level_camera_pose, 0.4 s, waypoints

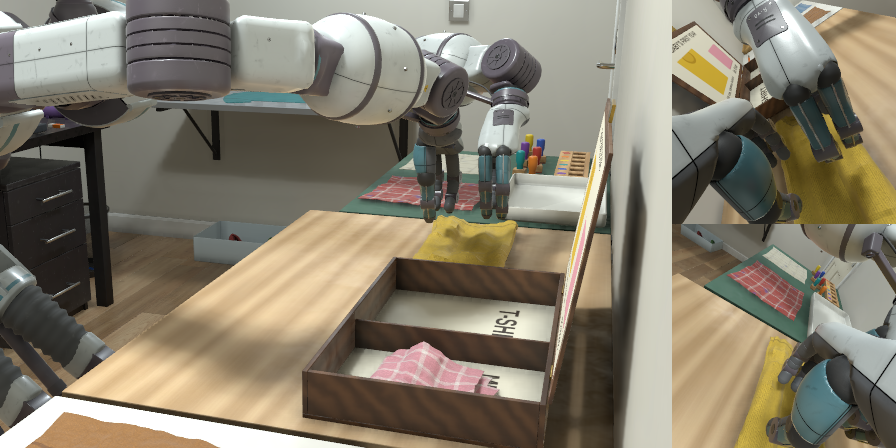R 169 348 1361, 1 100 2, 38 -2 92, 48, tips 21 24 153, 30 92 155, 6 92 155. L 270 347 1376, 1 100 -3, 20 3 98, 48, tips 21 -24 153, 30 -92 155, 6 -92 155. Base. Camera 438, 0 27 96, 100 0 0
R542587590501600502538498592048t500500500i500500500m500500500 L567587594501600497520503598048t500500500i500500500m500500500 B500500500

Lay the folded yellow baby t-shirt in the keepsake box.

R544597594499600500530500596048 L566597589500600500529500596048
